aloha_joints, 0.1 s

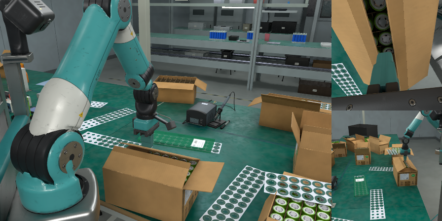R joints -49 36 117 0 28 89, 498 208 229, 0 0 -100, -64 -77 0, 0. Torso joints 762. Camera 317 -630 692, 26 89 -37, 96 -28 0
[-0.855, 0.620, 2.041, 0.003, 0.484, 1.550, 0.00, 0.762]

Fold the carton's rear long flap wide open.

[-0.855, 0.693, 2.033, 0.003, 0.419, 1.549, 0.01, 0.762]
